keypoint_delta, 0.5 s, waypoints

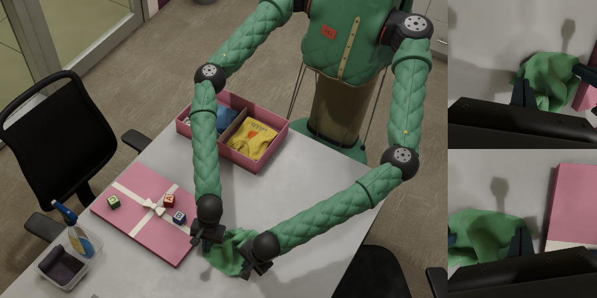R -46 1549 771, -6 98 -17, -96 -1 29, 2. L 88 1543 706, -26 96 15, -68 -28 68, 2. Base. Camera 2324, 1 79 61, 100 -1 0

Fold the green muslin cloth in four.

R501467502499501503507501500 L504470501510504494503500500 B500500500
